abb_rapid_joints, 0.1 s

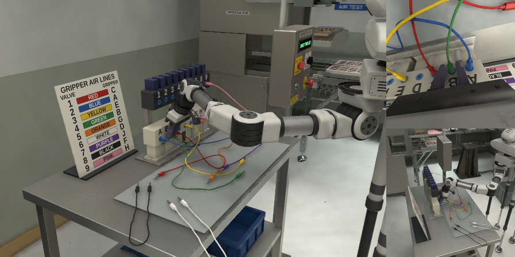R joints -39 90 84 88 -75 -76 -38, 896 -64 108, 41 -9 -91, 20 98 -1, 23. Torso joints 690. Base. Camera 347 1189 652, 32 -88 -35, -94 -34 0
MoveAbsJ [-39.2,89.9,84.0,87.6,-75.2,-76.1,-38.1], vmax, fine, tool0;
g_MoveTo 23.2;
Set_torso [689.9];
Set_base [0.0,0.0,0.0];

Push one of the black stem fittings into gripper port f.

MoveAbsJ [-39.7,90.2,83.7,88.5,-75.4,-76.5,-38.5], vmax, fine, tool0;
